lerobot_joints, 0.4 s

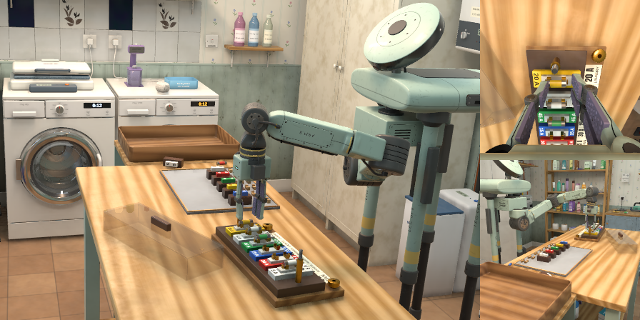R joints -76 111 78 89 68 102 66, 681 242 100, 0 0 -100, -99 -11 0, 39. Torso joints 605. Base. Camera 1213 1740 708, -30 -91 -28, -95 30 6
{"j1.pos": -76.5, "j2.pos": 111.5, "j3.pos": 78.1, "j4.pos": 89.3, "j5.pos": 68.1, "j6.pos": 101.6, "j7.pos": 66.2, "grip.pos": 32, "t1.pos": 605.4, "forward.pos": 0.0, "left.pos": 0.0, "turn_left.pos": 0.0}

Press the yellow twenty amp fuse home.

{"j1.pos": -76.5, "j2.pos": 111.5, "j3.pos": 78.1, "j4.pos": 89.3, "j5.pos": 68.1, "j6.pos": 101.5, "j7.pos": 66.2, "grip.pos": 6, "t1.pos": 605.4, "forward.pos": 0.0, "left.pos": 0.0, "turn_left.pos": 0.0}
